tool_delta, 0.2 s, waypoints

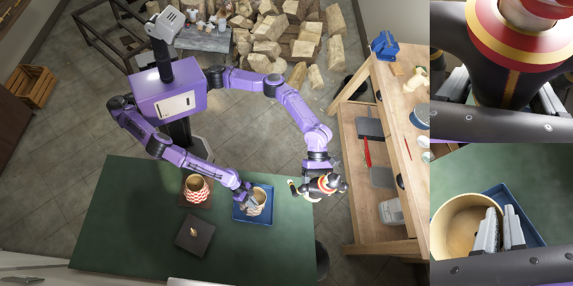R 219 1129 226, 62 64 -45, -52 -9 -85, 12. L 403 849 219, 4 53 -85, -100 0 -4, 72. Base. Camera 1277, 2 90 44, 100 -3 0

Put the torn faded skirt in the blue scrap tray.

R499500500500500500488 L501501499500500500490 B500500500
